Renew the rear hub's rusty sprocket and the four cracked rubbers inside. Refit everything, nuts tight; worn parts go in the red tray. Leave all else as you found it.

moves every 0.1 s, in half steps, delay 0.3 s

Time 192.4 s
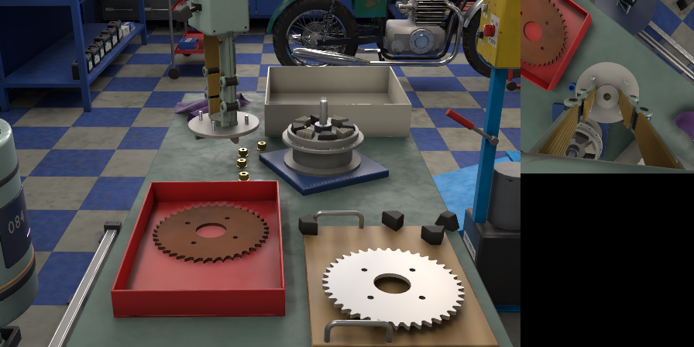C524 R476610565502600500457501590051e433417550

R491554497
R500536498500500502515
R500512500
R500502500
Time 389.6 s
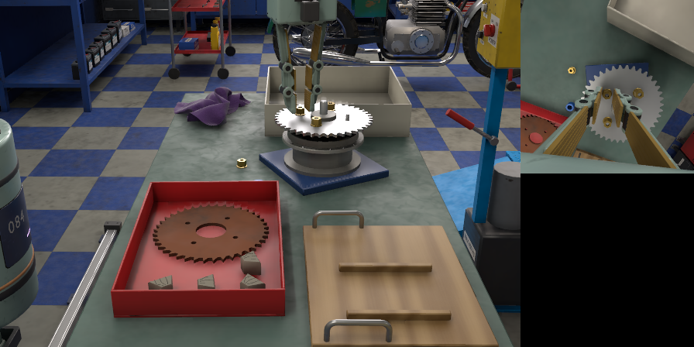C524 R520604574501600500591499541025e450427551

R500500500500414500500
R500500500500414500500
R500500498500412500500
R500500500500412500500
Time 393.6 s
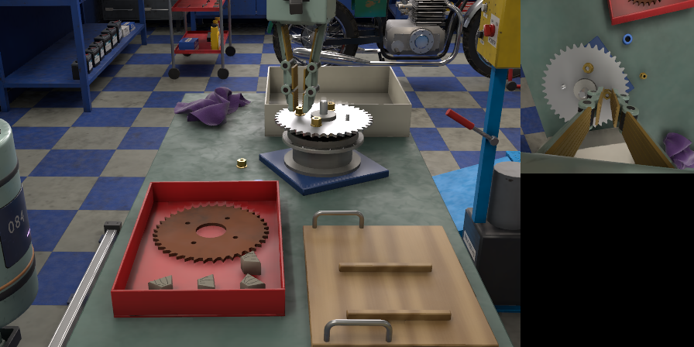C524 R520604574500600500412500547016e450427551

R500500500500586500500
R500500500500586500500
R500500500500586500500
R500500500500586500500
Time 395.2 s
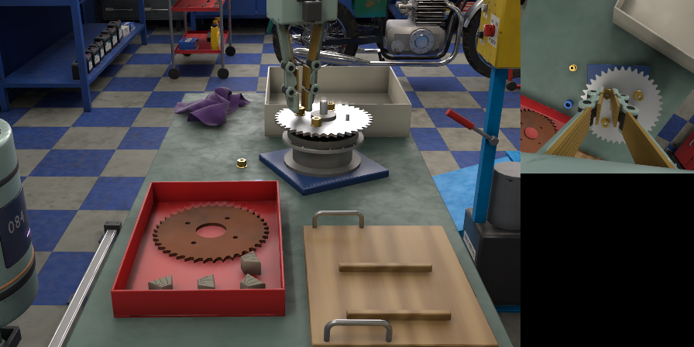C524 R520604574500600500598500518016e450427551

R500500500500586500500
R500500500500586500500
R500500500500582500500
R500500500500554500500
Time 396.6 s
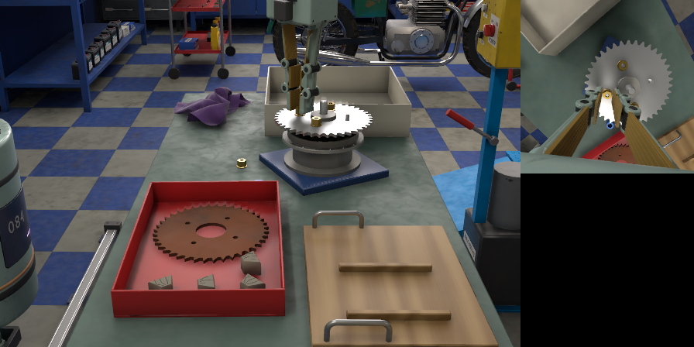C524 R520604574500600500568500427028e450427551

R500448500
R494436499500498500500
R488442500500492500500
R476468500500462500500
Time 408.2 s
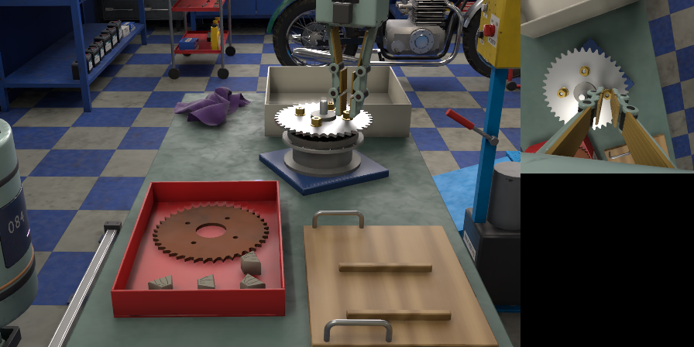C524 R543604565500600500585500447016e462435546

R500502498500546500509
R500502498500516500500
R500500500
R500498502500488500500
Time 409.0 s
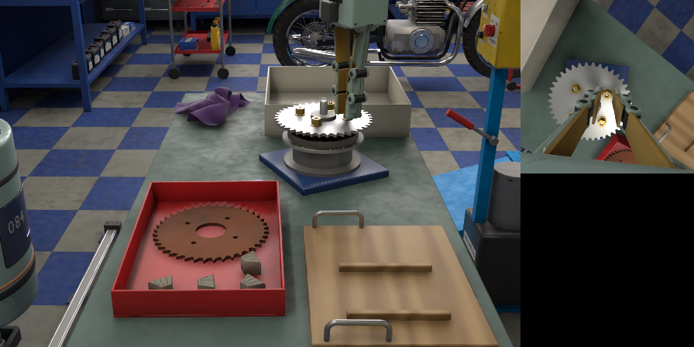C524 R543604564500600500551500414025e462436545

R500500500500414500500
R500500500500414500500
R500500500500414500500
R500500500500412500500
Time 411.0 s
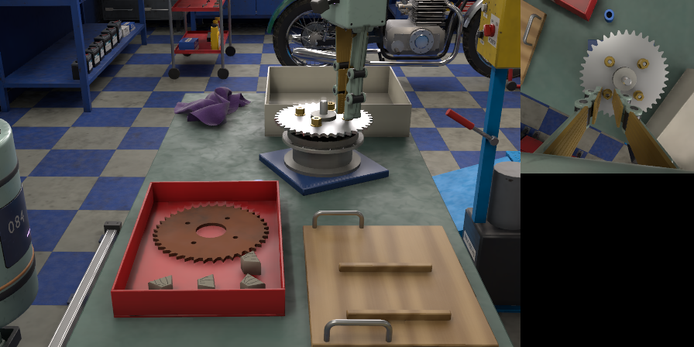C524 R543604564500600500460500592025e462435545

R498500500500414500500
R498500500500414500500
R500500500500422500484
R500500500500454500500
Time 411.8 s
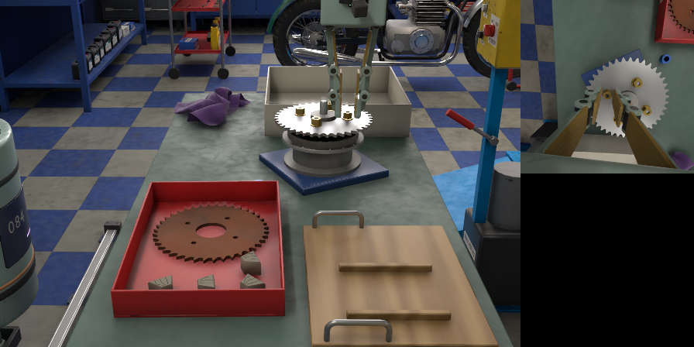C524 R543604565500600500401500510021e462435545

R500500498500500500493
hold
hold
hold
hold
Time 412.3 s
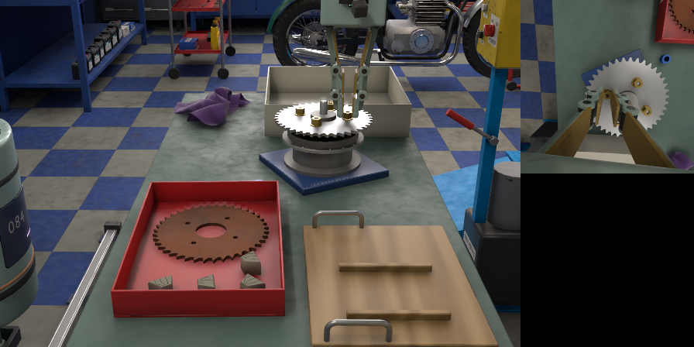C524 R543604565500600501401500510016e462435545

R500500500498534500500
R500500500498570500500
R500500500500586500500
R500500498502586500500
R500500498500586500500
R500500498498586500500
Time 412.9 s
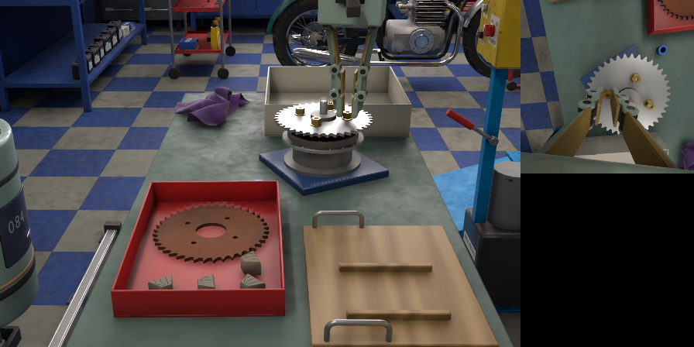C524 R543604565500600500409500540016e462435546

R500500500500588500500
R500500500500588500500
R500500500500588500500
R500500498500586500500
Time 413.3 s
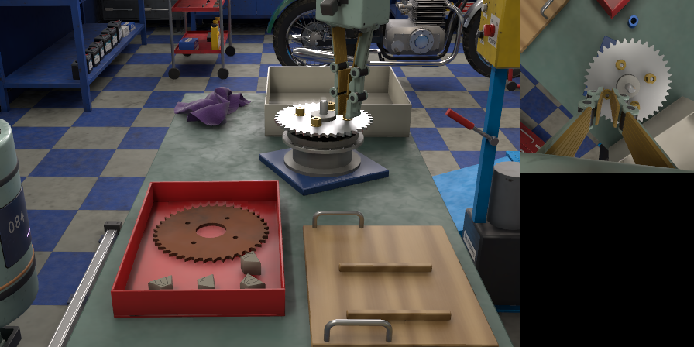C524 R543604565500600500442500582016e462435546

R500500498500586500500
R500500498500586500500
R500500500500586500500
R500500498500586500500
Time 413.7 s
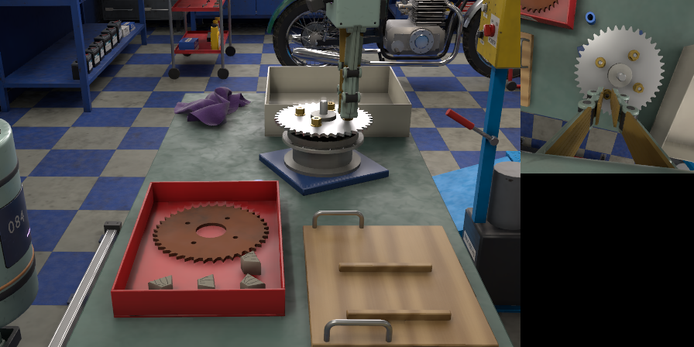C524 R543604565500600500508500600016e462435546

R500500498500588500500
R500500498500588500500
R500500498500586500500
R500500498500586500500
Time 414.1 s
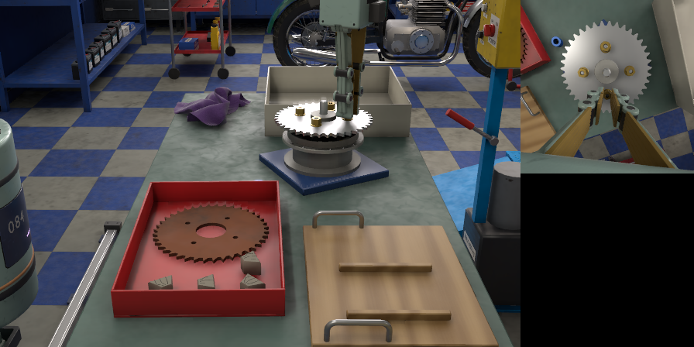C524 R543604565500600500559500581016e462435546

R500500498500586500500
R500500498500588500500
R500500498500588500500
R500500498500586500500
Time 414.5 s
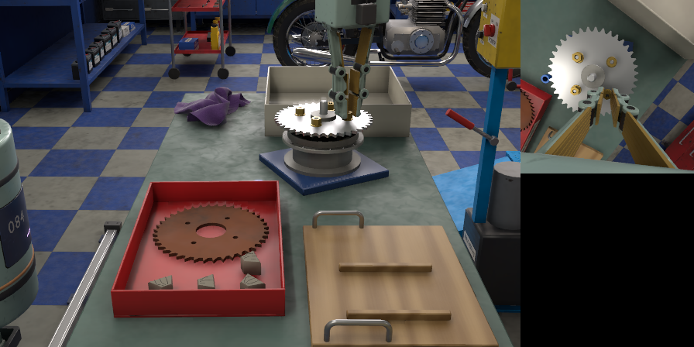C524 R543604565500600500597500525016e462435546

R500500498500586500500
R500500498500586500500
R500500498500588500500
R500500498500588500500
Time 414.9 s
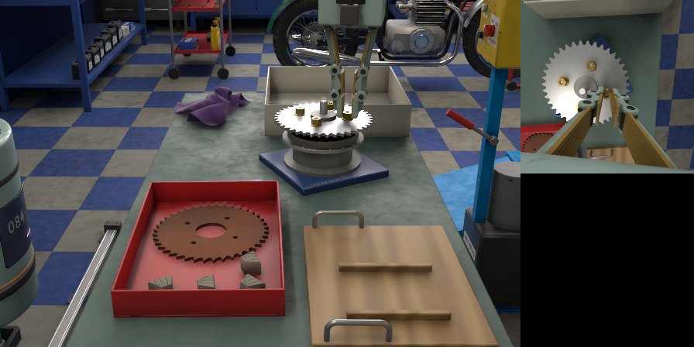C524 R543604565500600500593500464016e462435546

R500500498500582500510
R500500498500552500509
hold
hold
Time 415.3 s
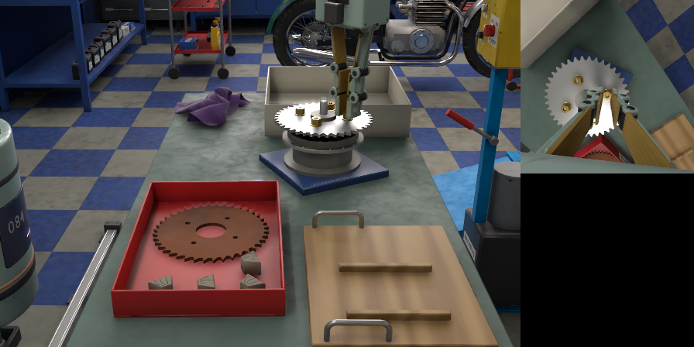C524 R543604565500600500555500416016e462435546

hold
hold
R500500500500494500500
R500500500500466500500
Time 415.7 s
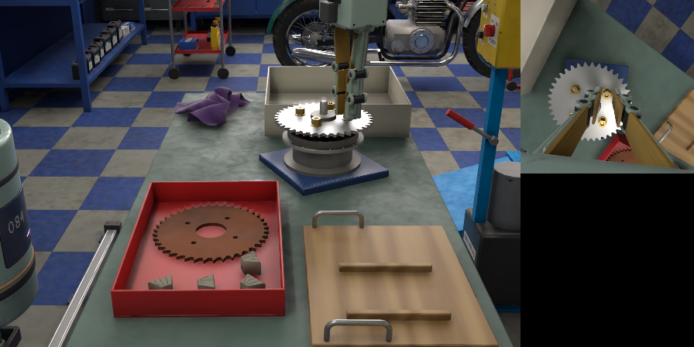C524 R543604564500600500541500409025e462435545

R500500500500434500500
R500500500500416500500
R500500500500412500500
R500500500500414500500
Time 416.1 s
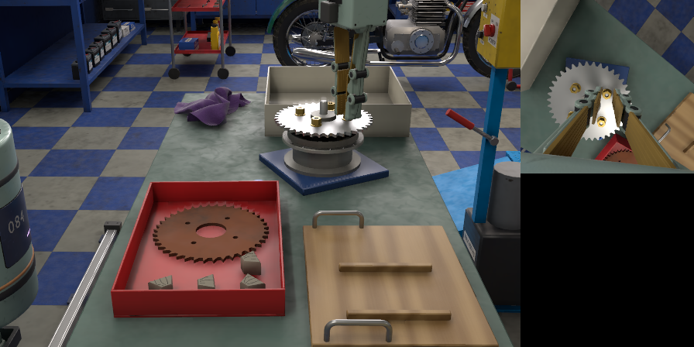C524 R543604564500600500554500416025e462435545

R500500500500414500500
R500500500500414500500
R500500500500412500500
R500500500500414500500
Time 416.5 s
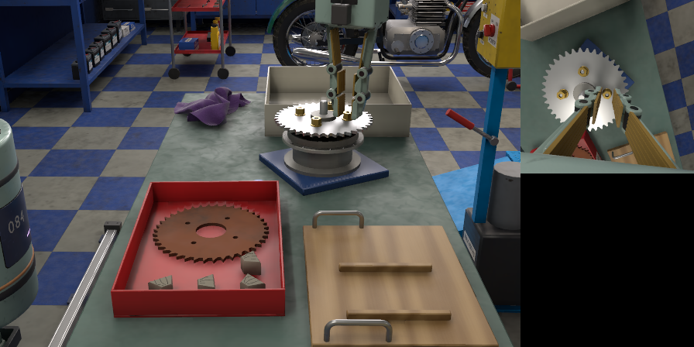C524 R543604564500600500593500463025e462435545

R500500500500414500500
R500500500500414500500
R500500500500414500500
R500500500500414500500
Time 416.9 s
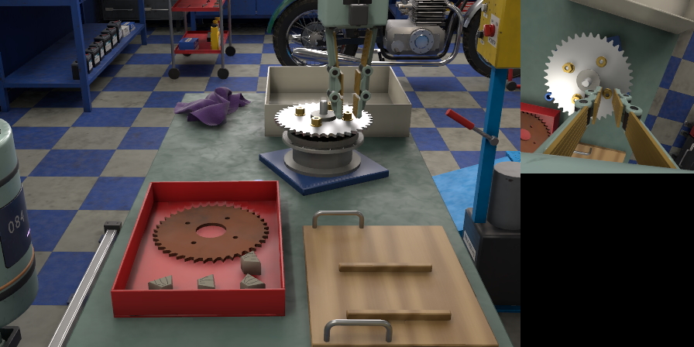C524 R543604564500600500597500524025e462435545

R500500500500414500500
R500498500498414500500
R500498500498412500500
R500500502500412500500
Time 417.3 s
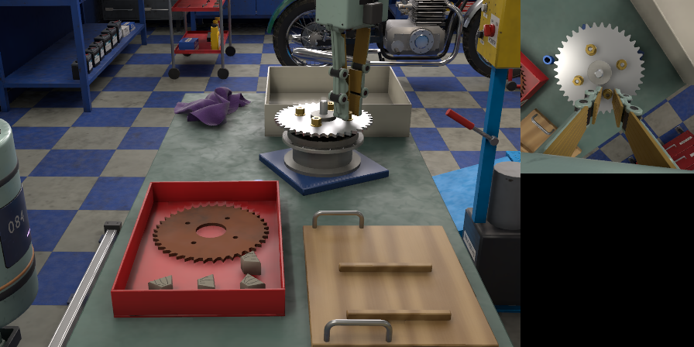C524 R543604564500600500565500576025e462435545

R500500500500412500500
R500500500500414500500
R500500500500414500500
R500500500500414500500
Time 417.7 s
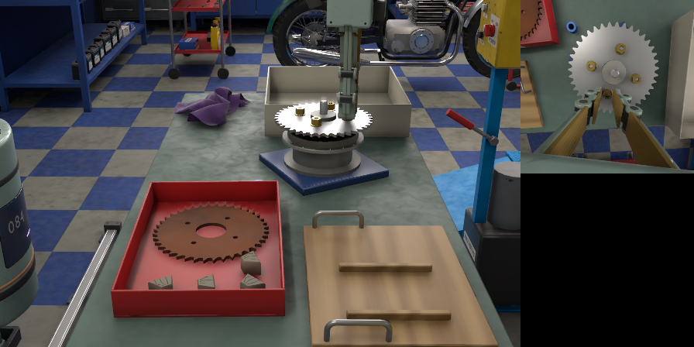C524 R543604564500600500516500599025e462435546

R500500500500414500500
R500500500500414500500
R500500500500414500500
R500500500500414500500
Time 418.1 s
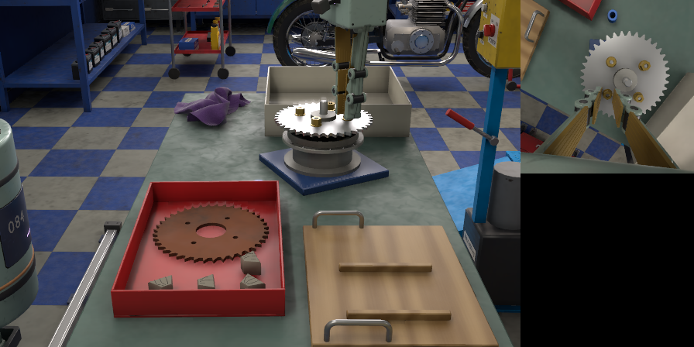C524 R543604564500600500449500586025e462435546

R500498500500412500500
R500500500500418500484
R500500500500448500500
R500500500500480500500
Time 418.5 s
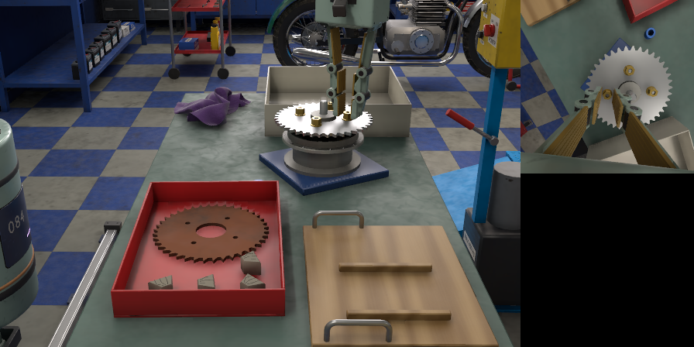C524 R543604564500600500409500541025e462435545

hold
hold
R500500500500502500493
hold
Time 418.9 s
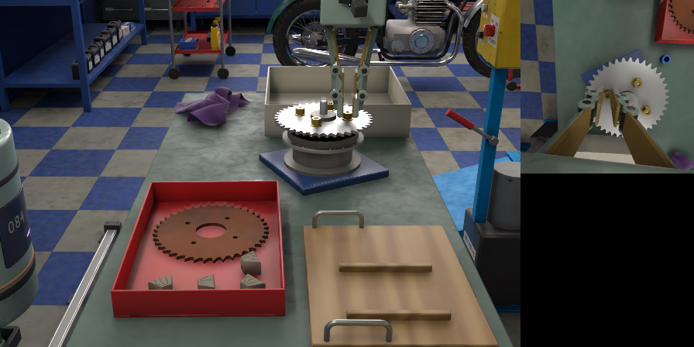C524 R543604564500600500400500510016e462435545

hold
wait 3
R500500500500534500500
R500500500500568500500
R500500500500586500500
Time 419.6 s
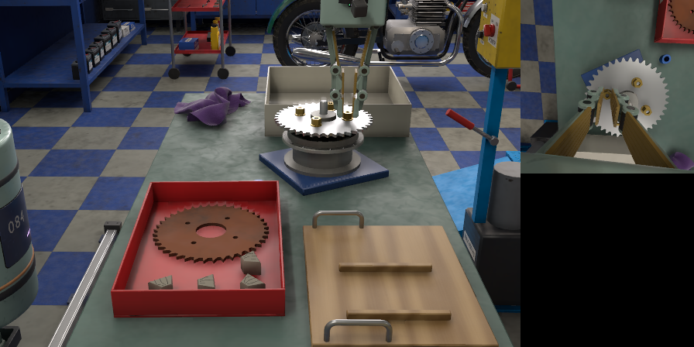C524 R543604564500600500401500511016e462435545

R500500500500586500500
R500500500500586500500
R500500500500588500500
R500500500500588500500
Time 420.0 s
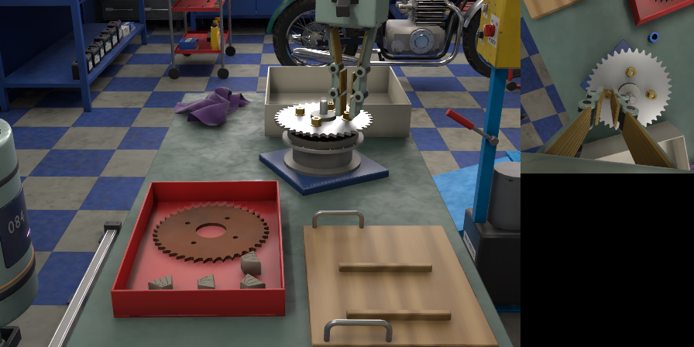C524 R543604564500600500420500560016e462435545

R500500500500586500500
R500500500500586500500
R500500500500586500500
R500500500500588500500
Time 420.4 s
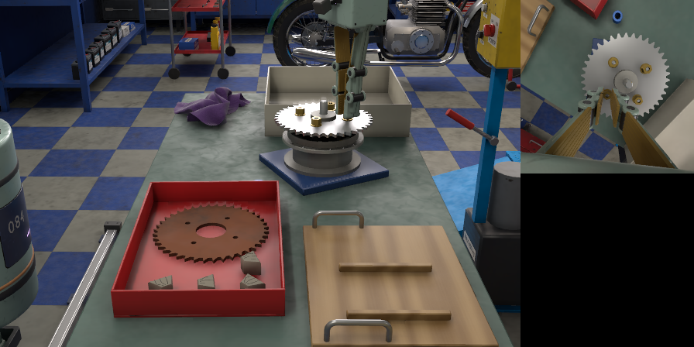C524 R543604565500600500470500595016e462435546

R500500498500586500500
R500500498500586500500
R500500498500586500500
R500500498500588500500
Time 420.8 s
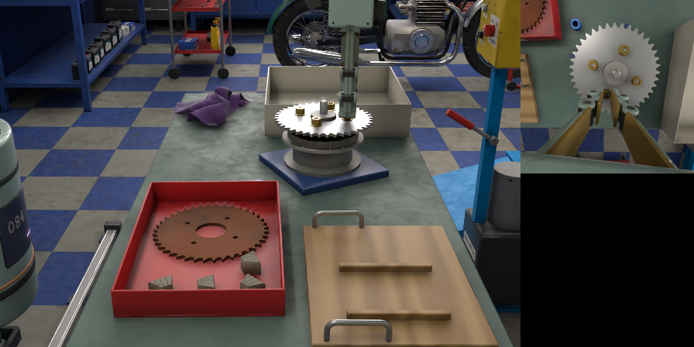C524 R543604565500600500531500595016e462435546

R500500498500588500500
R500500498500588500500
R500500498500586500500
R500500498500586500500
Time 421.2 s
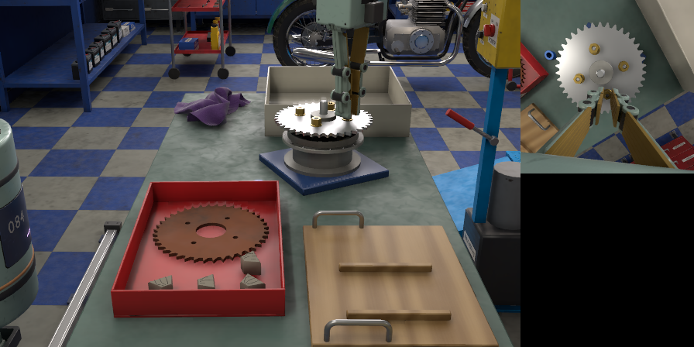C524 R543604565500600500576500565016e462435546

R500500498500586500500
R500500498500586500500
R500500498500586500500
R500500498500588500500
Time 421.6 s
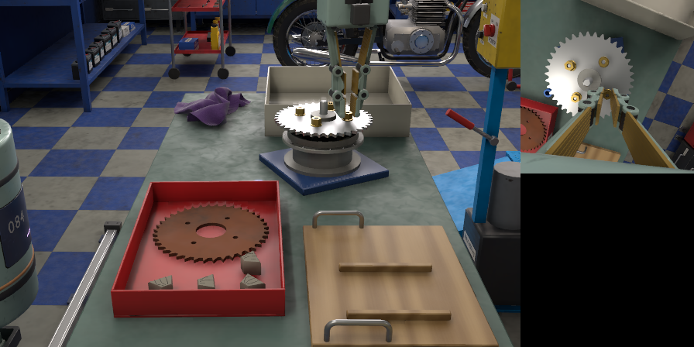C524 R543604565500600500600500501016e462435546

R500500498500588500500
R500500498500586500500
R500500498500586500500
R500500498500580500510
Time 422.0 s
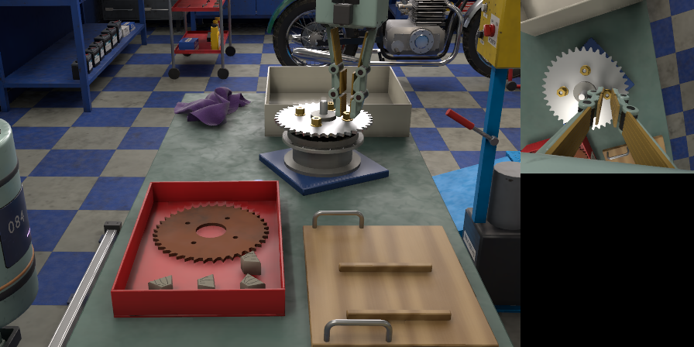C524 R543604565500600500582500443016e462435546

R500500498500552500509
R500500498500520500500
hold
R500500500500494500500
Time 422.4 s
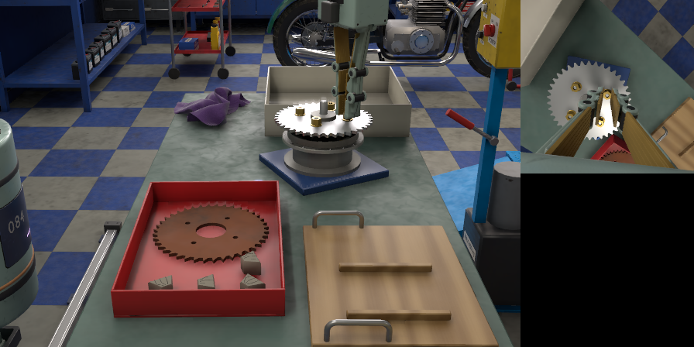C524 R543604564500600500542500409019e462435546

R500500500500466500500
R500500500500434500500
R500500500500414500500
R500500500500412500500
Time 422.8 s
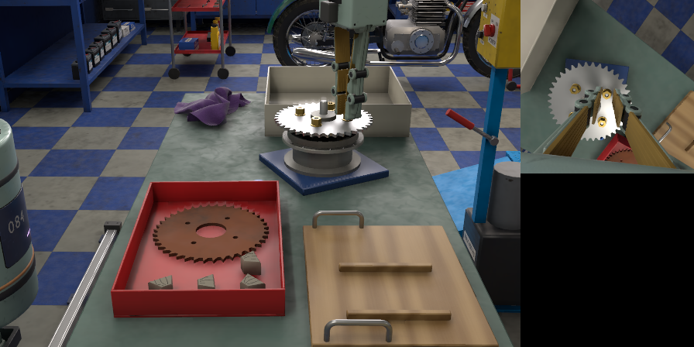C524 R543604564500600500544500410025e462435545

R500500500500412500500
R500500500500414500500
R500500500500412500500
R500500500500412500500
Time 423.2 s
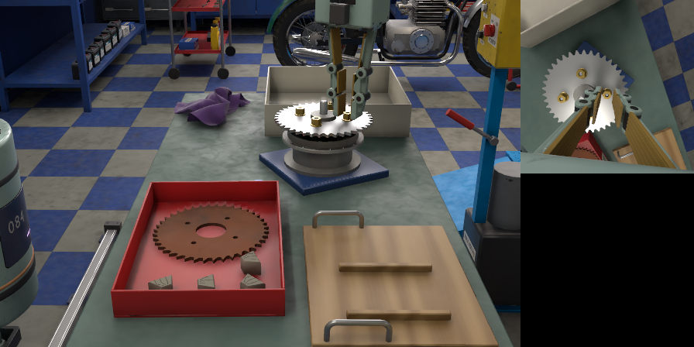C524 R543604564500600500586500449025e462435545

R500500500500412500500
R500500500500414500500
R500500500500414500500
R500500500500414500500
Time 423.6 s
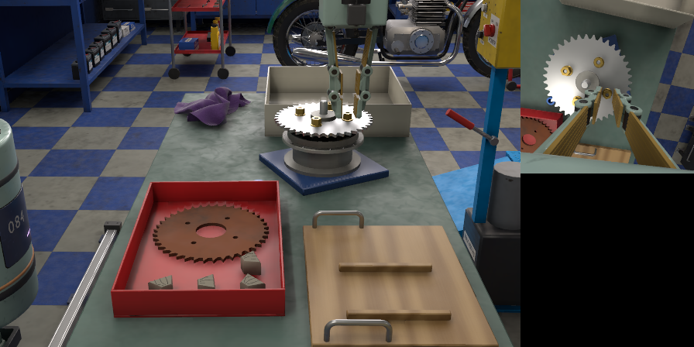C524 R543604564500600500600500510025e462435545

R500500500500412500500
R500500500500412500500
R500500500500412500500
R500500500500414500500
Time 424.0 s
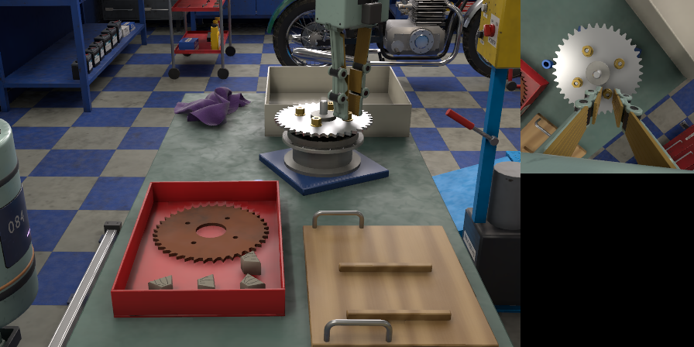C524 R543604564500600500576500565025e462435545

R500500500498414500500
R500500500498414500500
R500500500500412500500
R500500500500412500500
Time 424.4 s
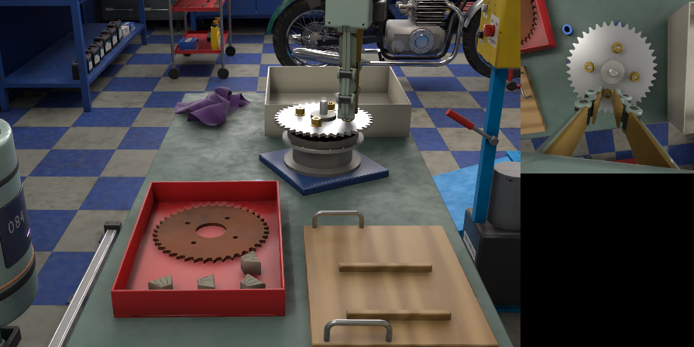C524 R543604564500600500515500599025e462435545

R500500500500414500500
R500500500500414500500
R500500500500414500500
R500500500500412500500
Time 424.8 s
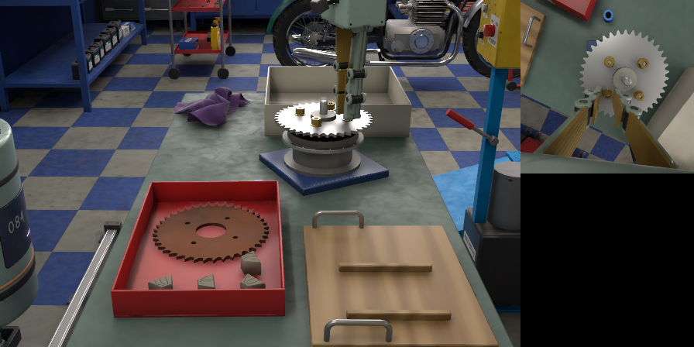C524 R543604564500600500455500589025e462435546

R500500500500412500500
R500500500500414500500
R500498500500414500500
R500498500500412500500
